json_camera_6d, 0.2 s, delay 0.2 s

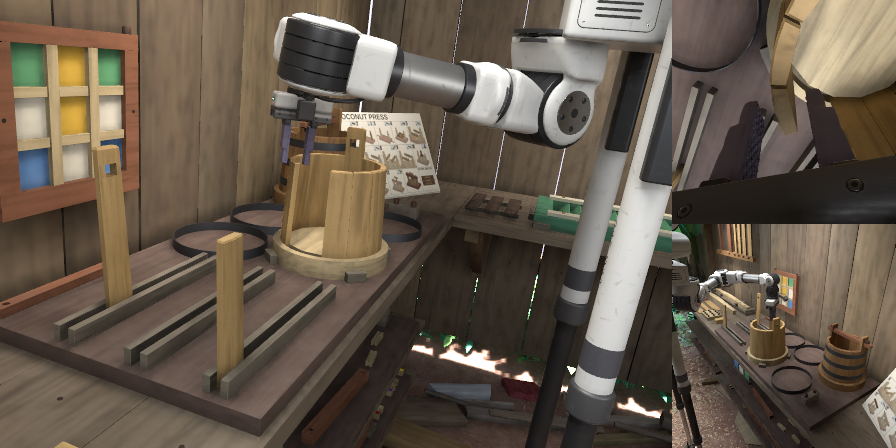R -80 -131 1076, -15 95 27, 95 6 32, 33. Base. Camera 430, 10 -95 -29
{"arm": {"position": [-0.080, -0.131, 1.076], "rotation": [-0.285, -0.299, 0.911, 0.947, 0.060, 0.316], "gripper": 0.033}, "base": [0.000, 0.000, 0.000]}

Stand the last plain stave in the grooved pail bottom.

{"arm": {"position": [-0.082, -0.147, 1.021], "rotation": [-0.203, -0.296, 0.933, 0.969, 0.078, 0.235], "gripper": 0.033}, "base": [0.000, 0.000, 0.000]}
